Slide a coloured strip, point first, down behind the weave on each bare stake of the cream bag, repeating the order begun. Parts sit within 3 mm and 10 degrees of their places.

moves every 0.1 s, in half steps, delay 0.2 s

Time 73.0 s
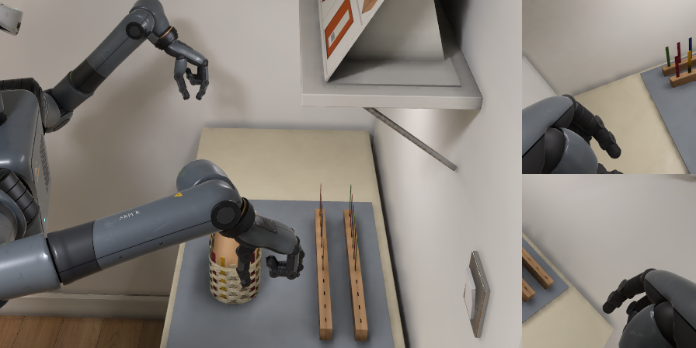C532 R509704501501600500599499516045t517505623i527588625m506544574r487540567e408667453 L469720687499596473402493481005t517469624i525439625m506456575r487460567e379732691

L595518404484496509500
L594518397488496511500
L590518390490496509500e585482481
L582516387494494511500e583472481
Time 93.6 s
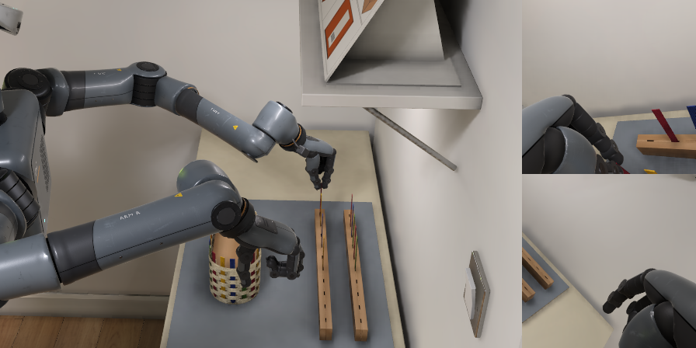C532 R509705500501600500599499516045t517505623i527588625m506544574r487540567e408667453 L541745635509600499418507443000t517460624i524448625m506456575r487460566e438700672

L469380461t502490497m500500497r500500497e508450496
Re500500500 L450402438502500501500m500500497r500500497e506456494
L433438413t503491497m500500497r500500497e508476488
L422474398e512490485
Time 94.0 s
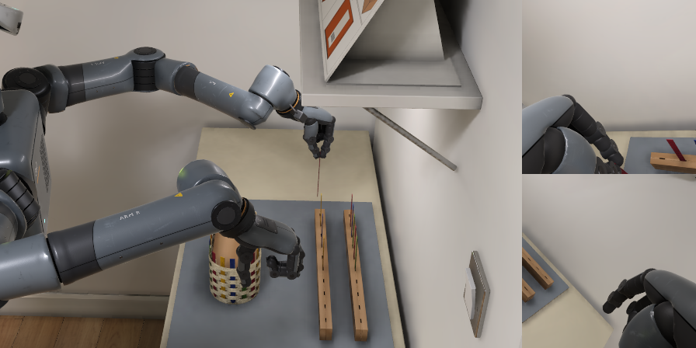C532 R509704501501600500599499516045t517505623i527588625m506544574r487540567e408666453 L536720629509600499418507443000t515459623i524449624m506456570r487460562e439690671

L418490390m500500497r500499497e517496476
L417500392502500501500
L422508398m500500497r500499498e523496464
Re500496500 L430518410e518470466
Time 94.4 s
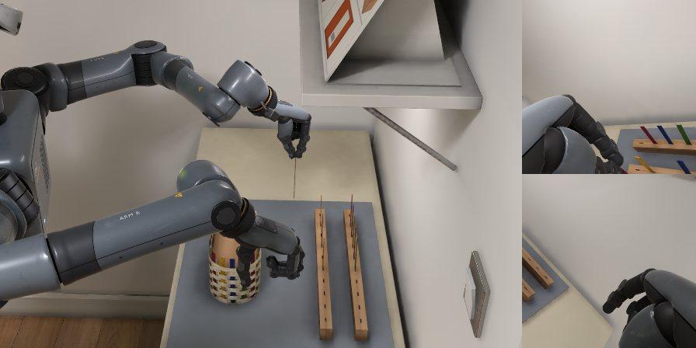C532 R509705500501600500599499516045t517505623i527588625m506544574r487540567e408667453 L519714608510599500419508443000t516459623i524449624m506456567r487459559e442689667

L454530439e511466476
L477536470m500499498r500499499e504486489
L493526491e502502494
Le501502498
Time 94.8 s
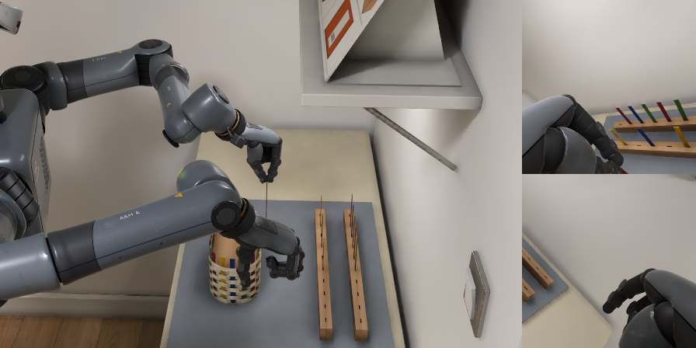C532 R508705500501600500599499516045t517505623i527588625m506544574r487540567e408668453 L506719592510599500419509443000t516459623i524449624m506456565r487458557e444684662

L499502502
hold
hold
L503506499501498504500
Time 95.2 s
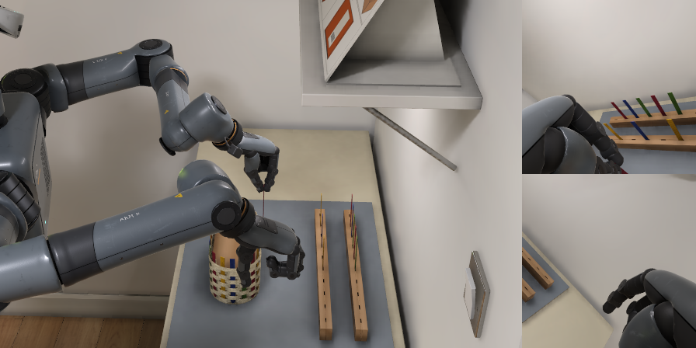C532 R509705501501600500599499516045t517505623i527588625m506544574r487540567e408668453 L506721592510600500418508443000t516459623i524449624m506455563r486458557e444685662

L503512499500498506500
L498514499
L494512500
L491512501t504491497
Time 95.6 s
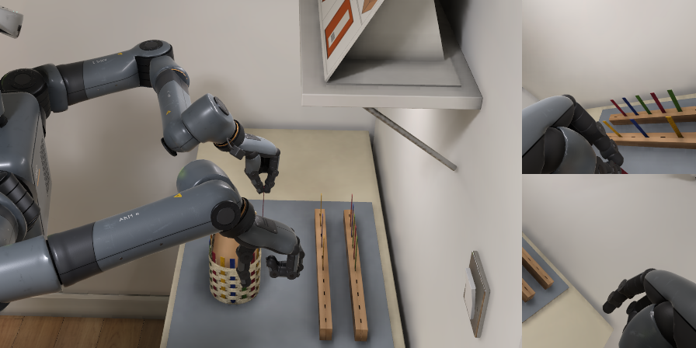C532 R509705500501600500599499516045t517505623i527588625m506544574r487540567e408668453 L506723591507600500419506442000t516459623i524449624m506455563r486458557e445685661

L491514501
L496516501
L500518500
L500512500
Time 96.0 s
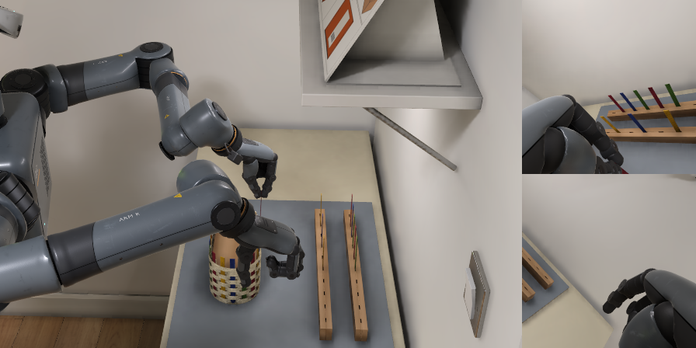C532 R509705500501600500599499516045t517505623i527588625m506544574r487540567e408668453 L505726591507600500419506442000t516459623i524449624m506455563r486458557e444687662

L500504500
hold
hold
L499520502
L499542502
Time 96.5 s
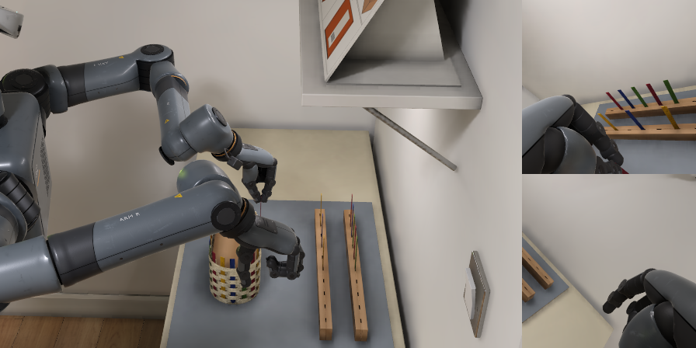C532 R509705500501600500599499516045t517505623i527588625m506544574r487540567e408668453 L505728591507600500419506442000t516459623i524449624m506455563r486458557e444688662

L497562501
L500570500t503493498i499508497e501528498
L500566500t501498499i500503499e501522496
L500558500t500501500i500499500
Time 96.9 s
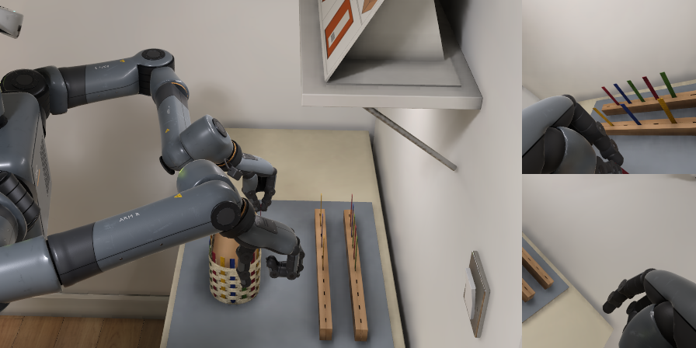C532 R509705500501600500599499516045t517505623i527588625m506544574r487540567e408668453 L504738592507600500419506442000t516459623i524449625m506455563r486458557e444693662

L499538502500500500500t500501500
L499522502t500501500i500498500
L500510500t500502500i500497500
Lt501506500i501494500m500500502r500501502
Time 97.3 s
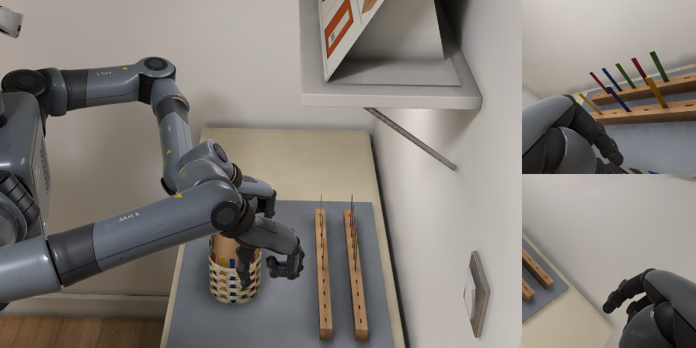C532 R509705500501600500599499516045t517505623i527588625m506544574r487540567e408668453 L505748592507600500419506442000t516461623i524447625m506455563r486458557e444697662

Lt501508500i501493500m500501506r500501505
L500494500t501506500m500500506r500501505
L503468503i500497500m500500506r500501506
L511444512m500500505r500501505
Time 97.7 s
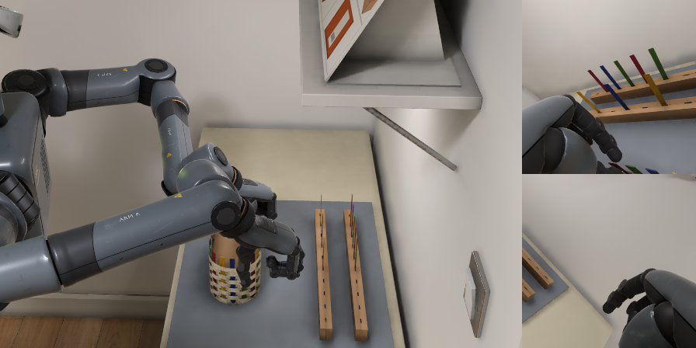C532 R509705500501600500599499516045t517505623i527588625m506544574r487540567e408668453 L505749592507600500419506442002t516467623i525441625m506456567r487459560e444697662

L538442543m500501505
L567458575501500498500r500500502e485472531
L586480594499500497500e482480534
L590494600r500500501e484492528
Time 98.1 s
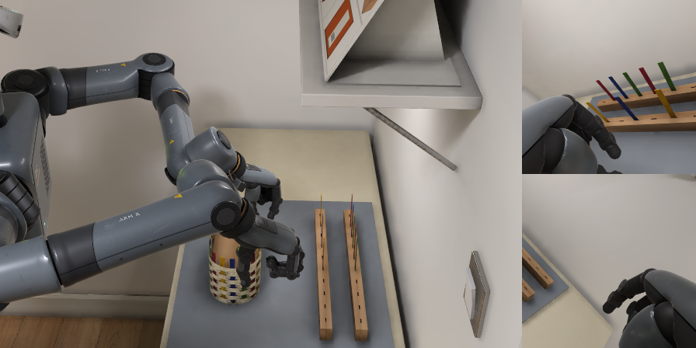C532 R509705500501600500599499516045t517505623i527588625m506544574r487540567e408668453 L510739598507600500419506442005t517469623i525439625m506456574r487460566e442692666

L584502593499500497500e488496521
L575500582
L556500562
L537502541
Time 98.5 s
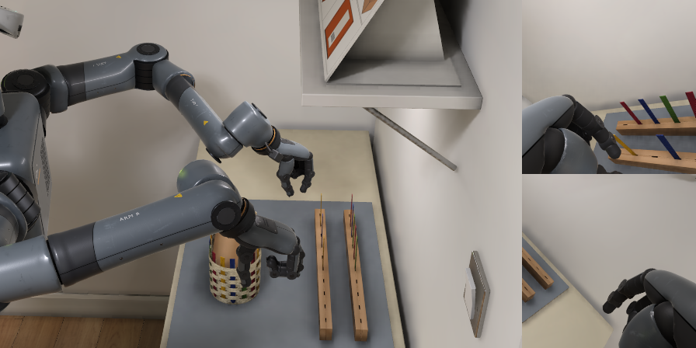C532 R509705501501600500599499516045t517505623i527588625m506544574r487540567e408668453 L529737618508600500419506442005t517469623i525439625m506456575r487460567e440690670

L518502521
hold
L500500500501500498500
hold
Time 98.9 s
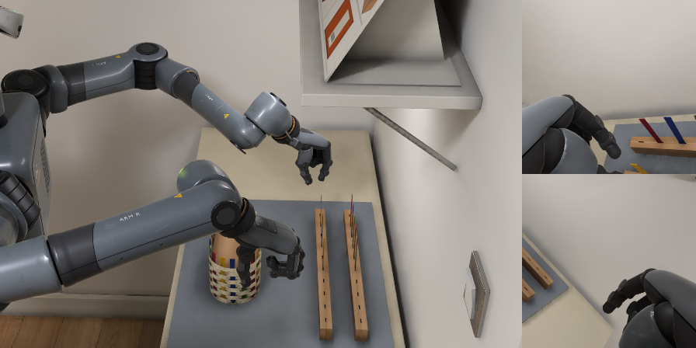C532 R509705501501600500599499516045t517505623i527588625m506544574r487540567e408668453 L536737626508600500419507442005t517469623i525439625m506456575r487460567e440691670

L502504501
L513524500
L522544497
L520552497
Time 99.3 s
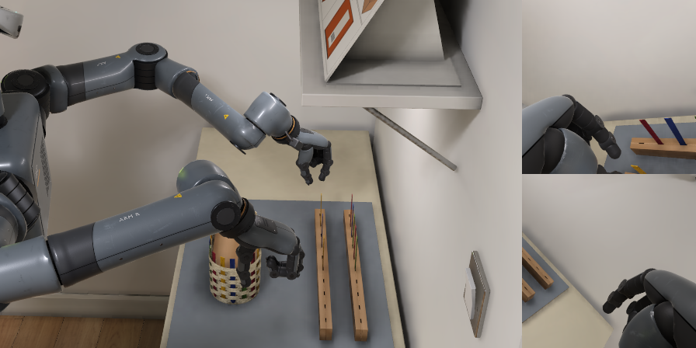C532 R509705500501600500599499516045t517505623i527588625m506544574r487540567e408668454 L536738626509600500419508442005t517469623i525439625m506456575r487460567e440692669

L511546500t500498500i500502500
L502530501i500501500
L499514502t501494499i500505499m500500498r500500498
L500506500t500496500i500503500m500500501r500500501
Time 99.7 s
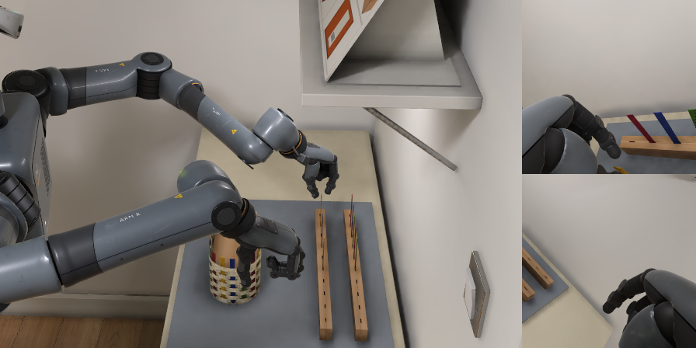C532 R509705500501600500599499516045t517505623i527588625m506544574r487540567e408668453 L540748625509600500418507443003t517468623i525440625m506456575r487460567e441696667

Lt500497500i500503500m500500501r500500501
Lt500498501i500502501r500500501
Lt500497500i500503500
Lt500496500i500504500
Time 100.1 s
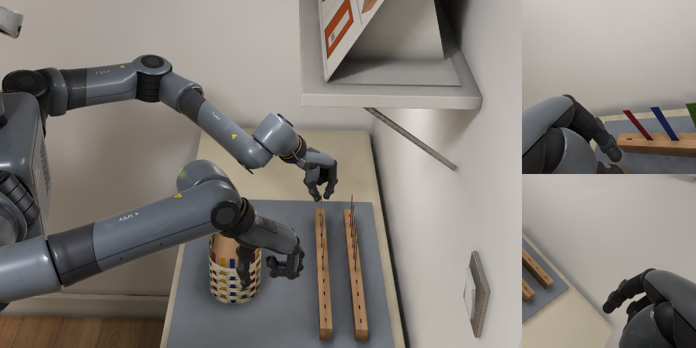C532 R509705500501600500599499516045t517505623i527588625m506544574r487540567e408668453 L540749625509600500419508443000t517464623i524443625m506457575r487460567e442697667

L498492499t500495500i500505500
L500464500t500498499i500502499e496478505
L498430499t500495498i499506497m500500498r500500498e501460504
L493394495t501491497i499509496m500500497r500500497
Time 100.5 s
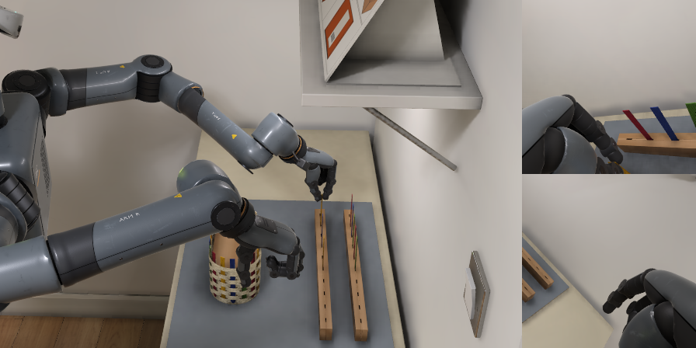C532 R509705500501600500599499516045t517505623i527588625m506544574r487540567e408669454 L540748625509600500418507443000t517460624i524447626m506456575r487460567e441695667

L484374486t501491497m500500497r500500497
L460380464500502500500t502491497m500500497r500500497
L431404442i499509496m500500497r500500497e491454507
L410442424m500500497r500500497e494468504
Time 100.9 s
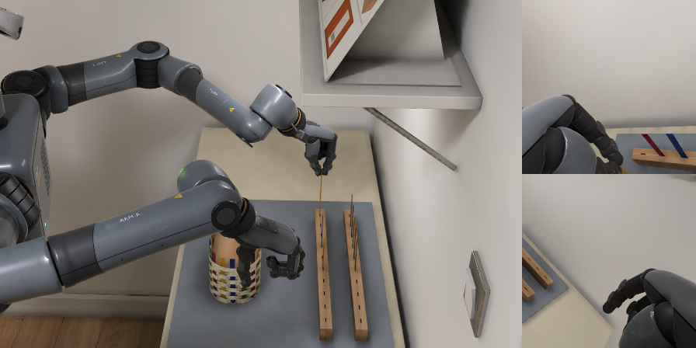C532 R509705500501600500599499516045t517505623i527588625m506544574r487540567e408669454 L537725623510600500419508442000t516459623i524448624m506456572r487460564e441685668

L399476413m500500497r500500497e498484499
L399502413
L411514422m500500497r500499497
L438530446
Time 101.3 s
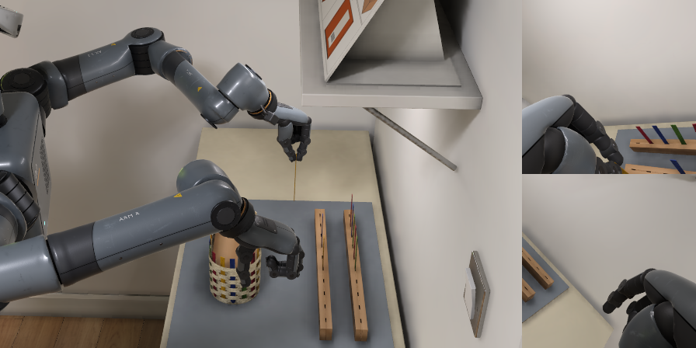C532 R509705500501600500599499516045t517505623i527588625m506544574r487540567e408669454 L518714607510599500418508443000t516459623i524448624m506456568r487460560e440680668

L467540473m500500497r500499498
L488530492
hold
L500502500500500500500t503491497m500499499r500499499
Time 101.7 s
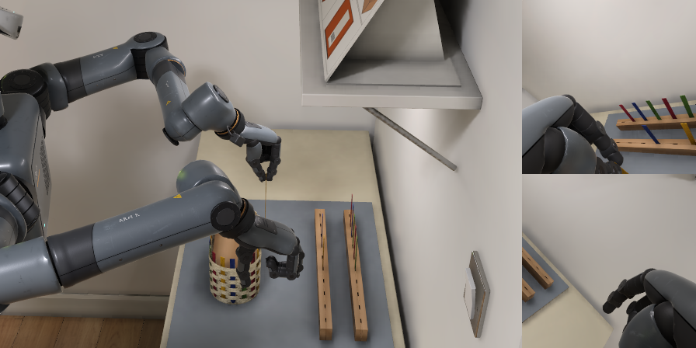C532 R509705500501600500599499516045t517505623i527588625m506544574r487540567e408668454 L507720597510600500418508443000t516459623i524448624m506456565r487458557e442683666

hold
hold
L500506500501500504500
L500514500
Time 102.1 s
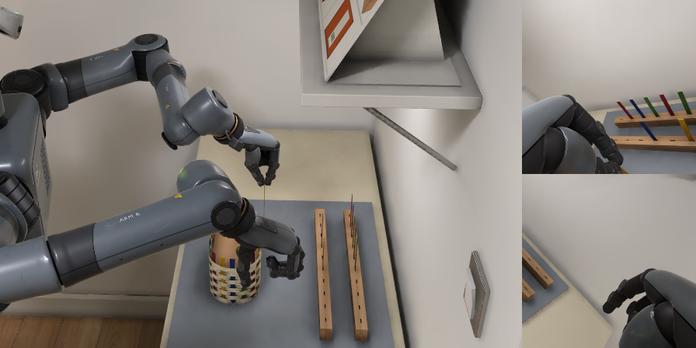C532 R509705500501600500599499516045t517505623i527588625m506544574r487540567e408668454 L507721597510600500418508443000t516459623i524448624m506455564r486458556e442683666

L498516499499500504500
L494514500499500502500
L491512501
L491512501
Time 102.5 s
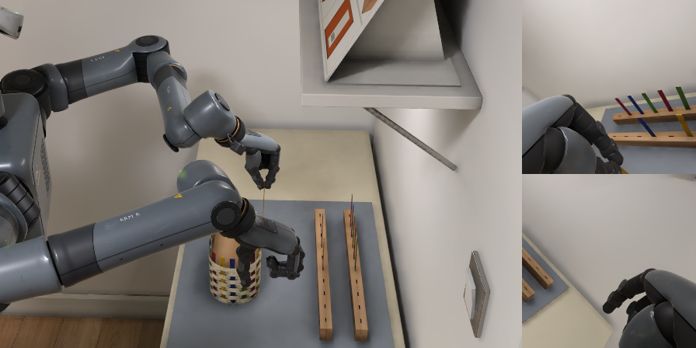C532 R509705500501600500599499516045t517505623i527588625m506544574r487540567e408668454 L506724597507600499418505443000t516459623i524448624m506455564r486457556e442685666

L496516501
L500518500e500500500
L500512500
hold
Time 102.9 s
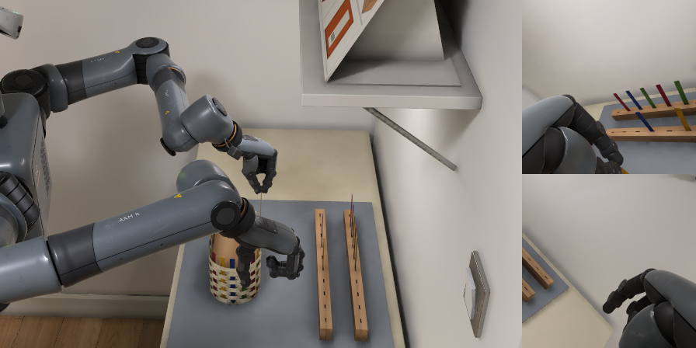C532 R509705500501600500599499516045t517505623i527588625m506544574r487540567e408668454 L505727597507600500418506443000t516459623i524448624m506455564r486457556e442686666

hold
L500500500
L500504500
L498520499
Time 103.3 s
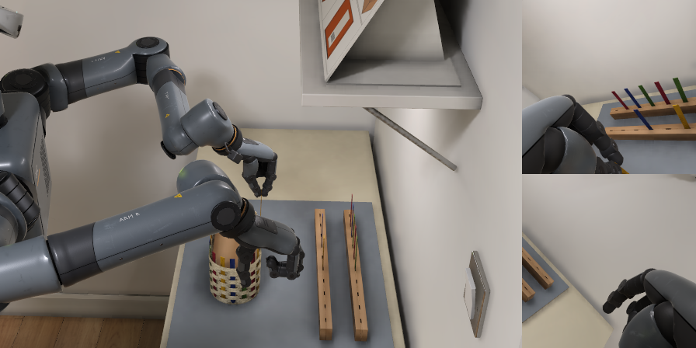C532 R509705500501600500599499516045t517505623i527588625m506544574r487540567e408668453 L505728597507600500418506443000t516459623i524448624m506455564r486457556e442686667

L497538501
L499558502
L499570502t503493498i500507498
L500570500t501498499i500502499
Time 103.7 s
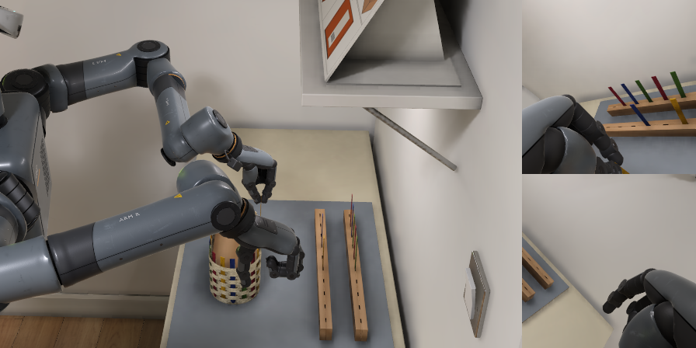C532 R509705500501600500599499516045t517505623i527588625m506544574r487540567e408668453 L505736597507600500418506443000t516459623i524448624m506455564r486457556e442689667

L500556500t500501500i500499500e501518498
L500538500t500501500
L500520500t500501500i500498500
L500510500500498500500t500502500i500497500
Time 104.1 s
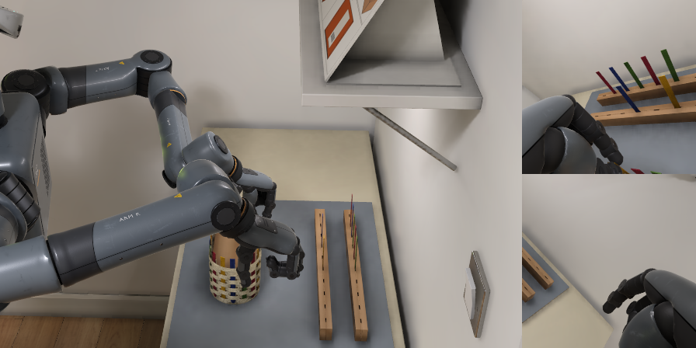C532 R509705500501600500599499516045t517505623i527588625m506544574r487540567e408668453 L505748597507600500418506443000t516461623i524447624m506455564r486457556e442694667

Lt501506500i501494500m500500502r500501502
Lt501508500i501494500m500501506r500501505
L500496500t501506500m500500506r500501505
L502474501i500497500m500500506r500501506
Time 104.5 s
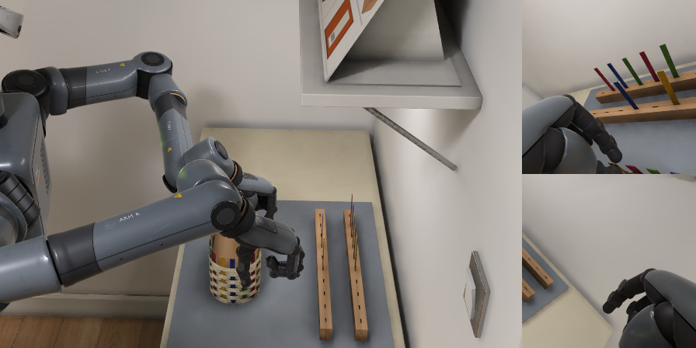C532 R509705500501600500599499516045t517505623i527588625m506544574r487540567e408668453 L505749597507600500418506442001t517466623i525442624m506456566r487458559e442695666

L509450503m500500505r500501505
L541444517m500500504r500501504
L577454529i500499501m500500503
L601474538499500497500e508482488
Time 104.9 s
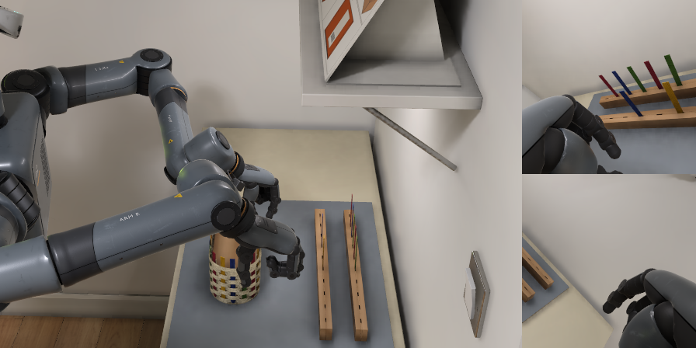C532 R509705500501600500599499516045t517505623i527588625m506544574r487540567e408668453 L509741599507600500419506442005t517469623i525439624m506456573r487460565e442692666

L609492541r500500501
L612500542
L609502539
L600502535499500496500e522500457
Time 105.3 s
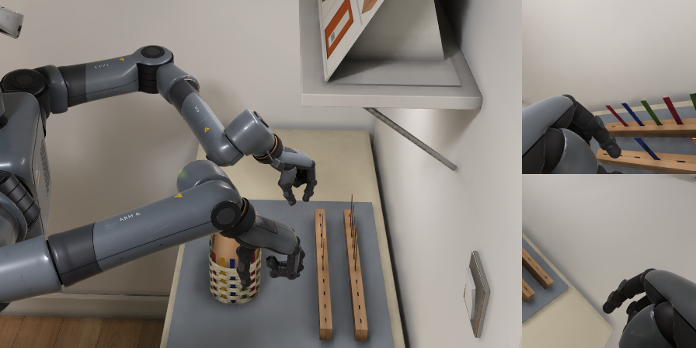C532 R509705501501600500599499516045t517505623i527588625m506544574r487540567e408668453 L532737607507600500419506442005t517469623i525438625m506456575r487460567e445690661

L590502534
L565502525
L543502515
L523500508
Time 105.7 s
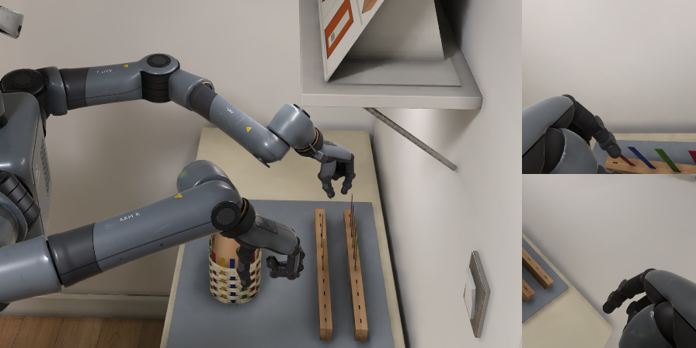C532 R509705500501600500599499516045t517505623i527588625m506544574r487540567e408668453 L550737614508600500419507442005t517469623i525438625m506456575r487460567e449690651

hold
hold
hold
L512524502
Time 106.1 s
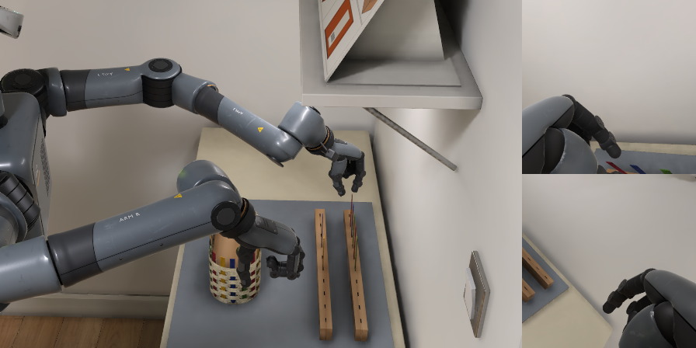C532 R509705500501600500599499516045t517505623i527588625m506544574r487540567e408668453 L553737615509600500419508442005t517469623i525438625m506456575r487460567e449691649

L525546502
L523554502
L513546500t500499501i500504500
L502532501t500499500i500503499
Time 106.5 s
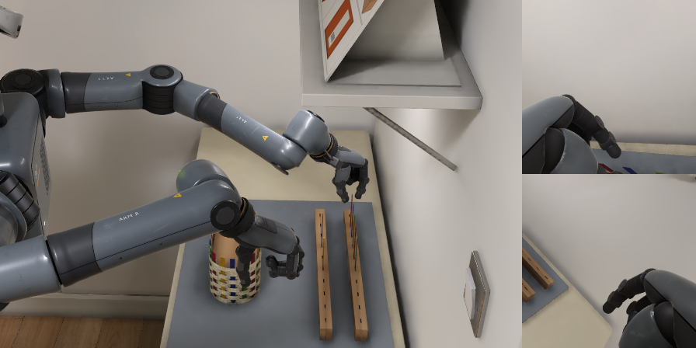C532 R509705500501600500599499516045t517505623i527588625m506544574r487540567e408668453 L557745615509600500419508442005t517469623i525438625m506456575r487460567e450695644

L500514500t500494499i499507498m500500498r500500498
Lt500496500i500505500m500501500r500499500
Lt500496500m500500501r500500501
Lt500497501i500503501m500500501r500500501
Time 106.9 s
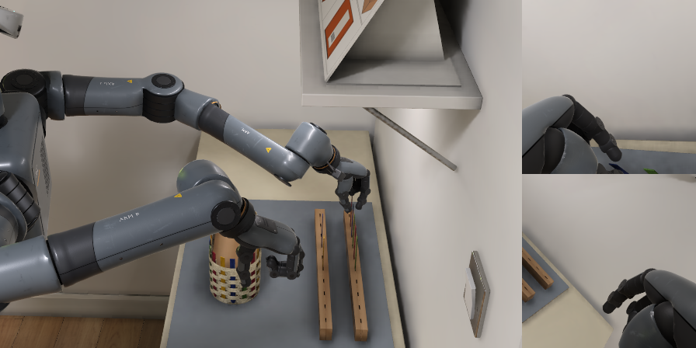C532 R509705501501600500599499516045t517505623i527588625m506544574r487540567e408668453 L557749615509600500419508442000t517465623i524444624m506456574r487460566e450697643

Lt500496500i500505500
L497500501t500496500
L497494501t500499499
L500470500t500495498i499506497m500500499r500500499
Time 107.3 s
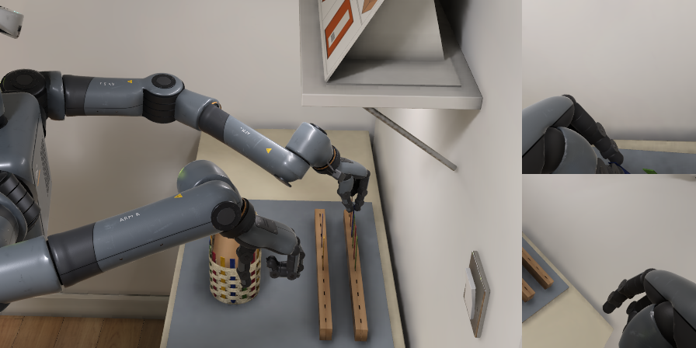C532 R509705500501600500599499516045t517505623i527588625m506544574r487540567e408668453 L557749615509600500419508442000t517462624i524448625m506456575r487460567e450697643

L501438498t501491497i499510496m500500497r500500497e501464504
L494402498t501489497i499510496
L484380497t502490497m500500497r500500497
L459380490m500500497r500500497
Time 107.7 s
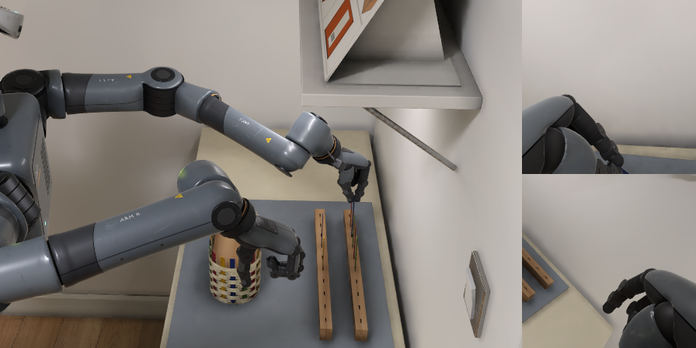C532 R509705500500600500599500516045t517505623i527588625m506544574r487540567e408669454 L557737615510600500419508442000t516460623i524450625m506456572r487460564e450691645

L430396482t503491497i499510496m500500497r500500497e478446556
L402432476m500500497r500500497
L381464471
L371488469499502502500m500500497r500499497
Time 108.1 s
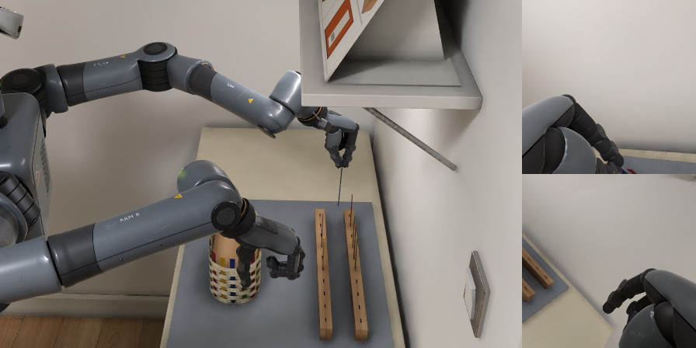C532 R509705500501600500599499516045t517505623i527588625m506544574r487540567e408668454 L543716611510599500419508442000t516460623i524450625m506456569r487460561e447681656

L373498470e471494553
L381510471501500503500m500500497r500499498e475494542
L397518474e481500529
L432532482m500499498r500499499
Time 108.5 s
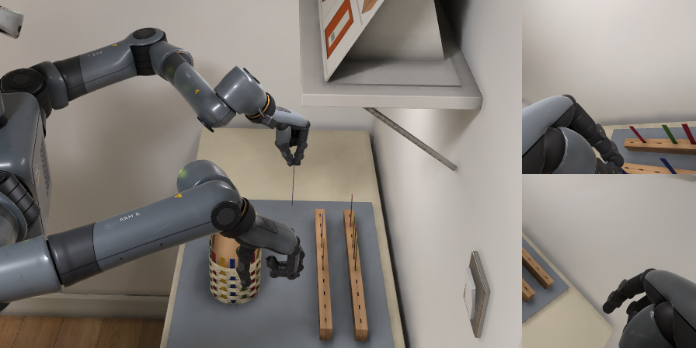C532 R509704501501600500599499516045t517505623i527588625m506544574r487540567e408668454 L517715605511599499419509443000t516460623i524450625m506456566r487459558e440679668

L467538492
L489528496
hold
L500502500
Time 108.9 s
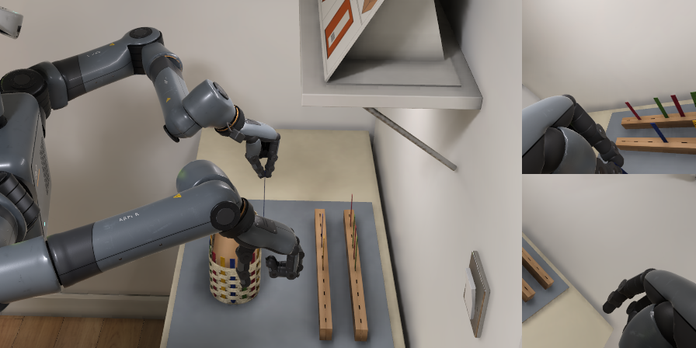C532 R509705500501600500599499516045t517505623i527588625m506544574r487540567e408668454 L507721603510600500419508443000t516460623i524450625m506455564r486458557e439682670

hold
hold
L502506501
L500514500499500502500
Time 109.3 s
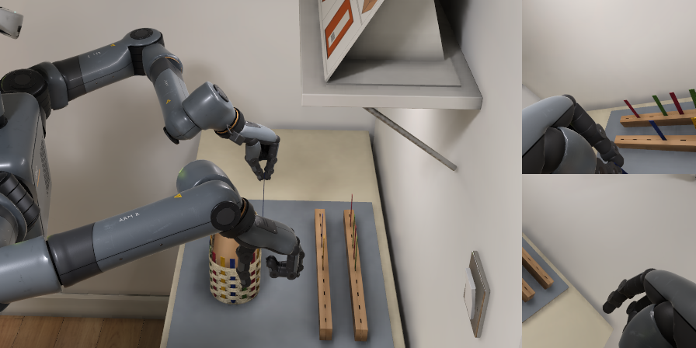C532 R509705500501600500599499516045t517505623i527588625m506544574r487540567e408668454 L507721603509600500418507443000t516460623i524450625m506455564r486458557e439682670

L496516501
L493514502
L491512501
L492514499
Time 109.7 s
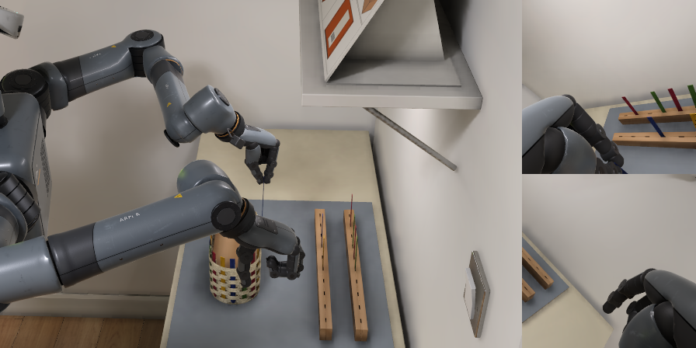C532 R509705500501600500599499516045t517505623i527588625m506544574r487540567e408668454 L506724603508600499418506443000t516460623i524450625m506455564r486458557e439683671

L496518501
L498518499t504491497
L500512500
hold
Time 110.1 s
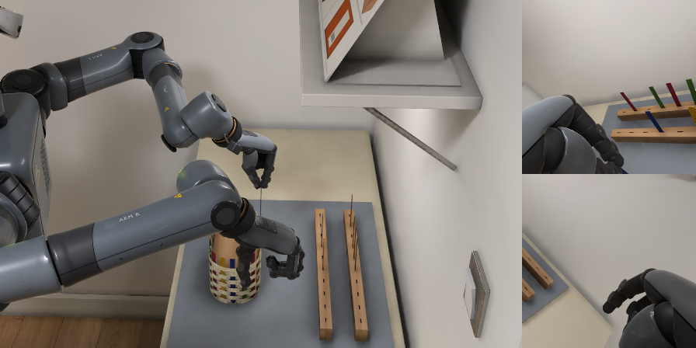C532 R509705500501600500599499516045t517505623i527588625m506544574r487540567e408668454 L505728603508600499418506443000t516460623i524450625m506455564r486458557e438685671

hold
hold
L500518500
L498540499
L498562499e502524501
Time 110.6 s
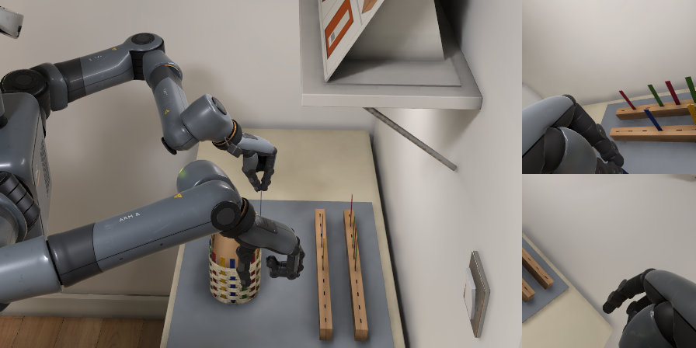C532 R509705500501600500599499516045t517505623i527588625m506544574r487540567e408668454 L505728603509600499418507443000t516460623i524450625m506455564r486458557e439686671

Re500498500 L500572500t503493498i500508497e503526499
L499566502t501498499i500503499e500526500
L499556502t500501500i500499500e503526497
L500536500t500501500i500499500
